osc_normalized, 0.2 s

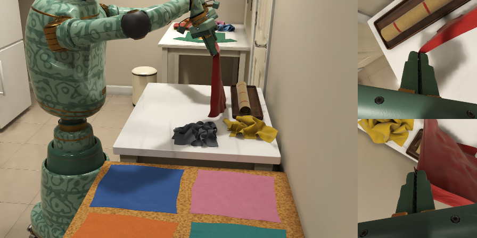R 622 -100 1104, 45 0 -89, -63 71 -32, 2. L 619 139 1106, 45 1 -89, -63 -70 -33, 2. Base. Camera 629 -1650 1461, -8 92 -38, 100 9 2

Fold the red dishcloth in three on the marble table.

[-0.140, 0.003, -0.041, -0.002, 0.069, -0.003, 1.00, -0.135, -0.001, -0.042, -0.002, 0.073, 0.011, 0.93, 0.000, 0.000, 0.000]
